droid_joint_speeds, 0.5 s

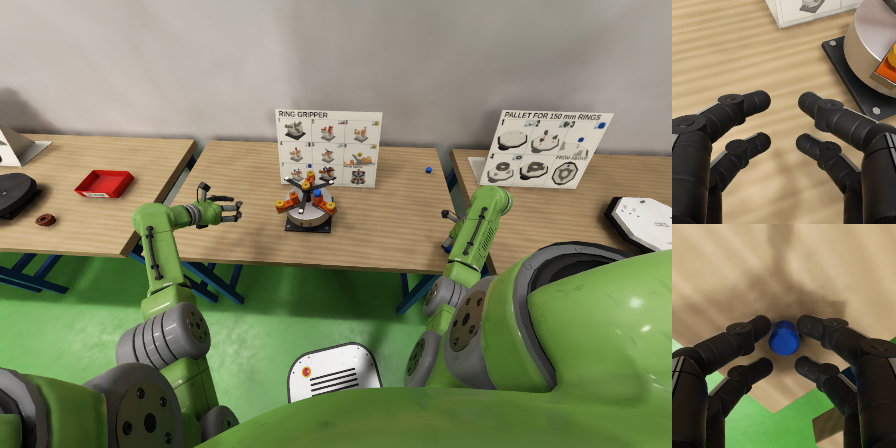R joints 44 -8 57 55 48 -131 59, 391 -498 31, 0 0 -100, 56 -83 0, 17, tips 19 -16 147, 18 17 147, -18 16 147, -18 -17 146. L joints 20 -16 95 11 67 -77 44, 641 228 142, 61 -46 -64, -60 -80 0, 19, tips 18 18 147, 18 -18 147, -18 -18 147, -18 18 146. Torso joints 759. Base. Camera 103 -15 744, 55 -11 -83, -21 -98 0

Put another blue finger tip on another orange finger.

[0.00, 0.01, -0.05, 0.00, -0.04, 0.07, -0.05, 1.00, 0.000, 0.015, 0.000, 0.000, -0.013, 0.000, 0.000, -0.016, -0.002, 0.000, 0.011, 0.000, 0.00, 0.00, 0.00, 0.00, 0.00, 0.00, 0.00, 0.84, 0.000, 0.000, 0.000, 0.000, 0.000, 0.000, 0.000, 0.000, 0.000, 0.000, 0.000, 0.000, 0.000, 0.000, 0.000, 0.000]
